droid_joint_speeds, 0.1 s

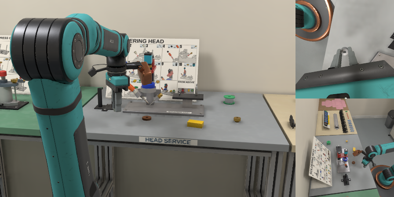R joints -22 -20 121 1 78 58, 421 150 75, 0 1 -100, 58 81 1, 20. Camera -568 -568 468, 82 49 -28, 51 -86 0

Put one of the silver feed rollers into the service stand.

[0.40, 0.23, -0.35, 0.02, 0.14, -0.68, 1.00]
